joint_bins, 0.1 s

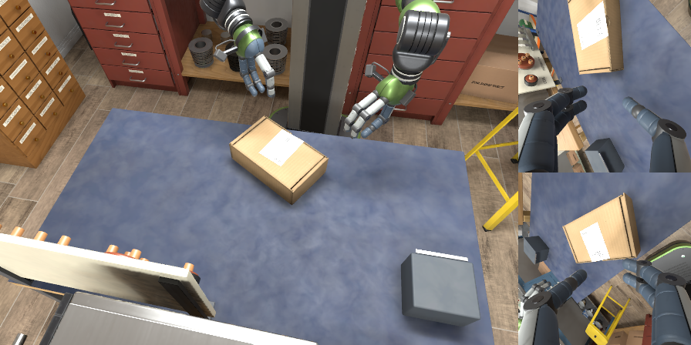R joints -1 -17 114 60 -54 114, 463 -83 179, 33 38 -86, -56 -66 -50, 50, tips 0 -34 145, 12 33 146, -12 34 147. L joints 0 -1 105 0 -103 -44, 520 161 155, 47 -45 -76, -56 52 -65, 50, tips 0 34 145, 12 -33 147, -12 -33 147. Torso joints 782. Base. Camera 1080 101 764, -53 -18 -83, -27 96 -4

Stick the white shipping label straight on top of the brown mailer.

done
